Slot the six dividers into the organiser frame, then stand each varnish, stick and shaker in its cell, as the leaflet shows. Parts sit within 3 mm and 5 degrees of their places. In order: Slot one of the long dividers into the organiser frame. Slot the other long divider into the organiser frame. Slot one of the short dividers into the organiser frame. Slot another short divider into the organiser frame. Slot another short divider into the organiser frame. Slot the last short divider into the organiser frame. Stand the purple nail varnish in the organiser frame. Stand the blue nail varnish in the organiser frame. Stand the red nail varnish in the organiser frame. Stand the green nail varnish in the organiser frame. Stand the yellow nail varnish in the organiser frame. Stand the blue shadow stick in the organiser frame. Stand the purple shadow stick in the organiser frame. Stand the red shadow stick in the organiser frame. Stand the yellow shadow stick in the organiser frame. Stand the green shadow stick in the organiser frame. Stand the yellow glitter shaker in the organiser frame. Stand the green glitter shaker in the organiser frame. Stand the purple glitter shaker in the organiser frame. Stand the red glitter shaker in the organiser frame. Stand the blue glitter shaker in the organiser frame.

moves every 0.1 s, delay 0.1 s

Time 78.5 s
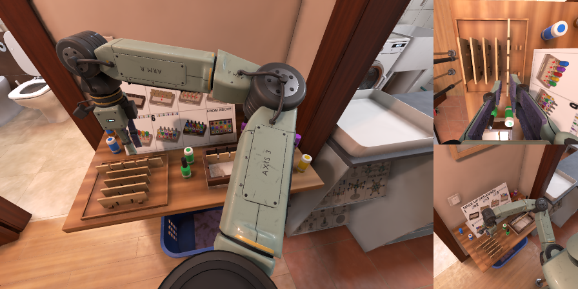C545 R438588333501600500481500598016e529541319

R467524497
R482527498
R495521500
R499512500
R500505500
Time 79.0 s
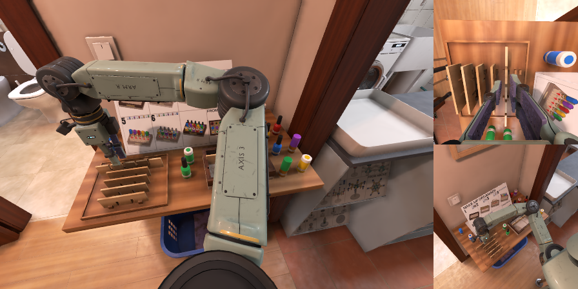C545 R425599332500600500482500598016e515545323

hold
hold
hold
hold
R501508500
R501515500
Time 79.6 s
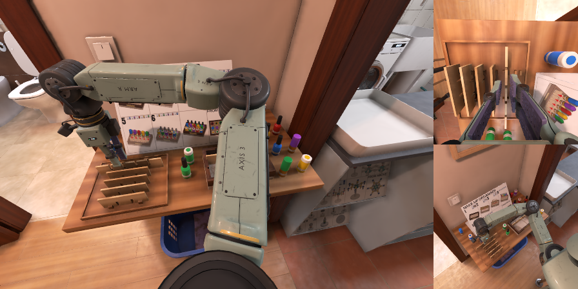C545 R425600332500600500481500598016e515545324

R500516500
R500511500500500500484
R500507500
hold
R500501500
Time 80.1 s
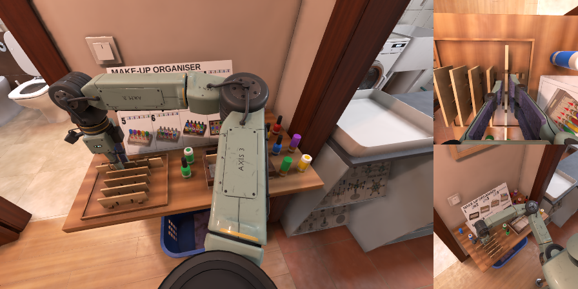C545 R426606332500600500481500598009e516548325

hold
hold
hold
hold
R500491500
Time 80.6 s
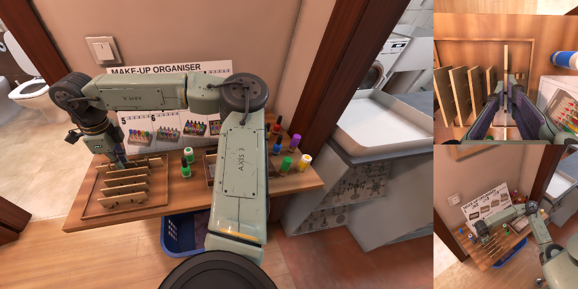C545 R426606332500600500481500598004e516548325

R501480500
R507468500
R516463500
R529466500
R540472500
